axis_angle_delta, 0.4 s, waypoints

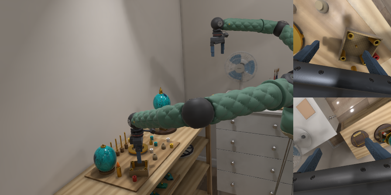R 726 -142 1329, 0 0 -100, 0 100 0, 110. L 668 705 905, 0 0 -100, -73 68 0, 110. Base. Camera -373 1497 1644, 73 -62 -30, -67 -74 -9

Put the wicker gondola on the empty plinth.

right position: 0.0 0.0 0.0
left position: -1.8 2.2 1.0; rotation: -0.08 0.12 -0.99 0.5
base: 0.0 0.0 0.0
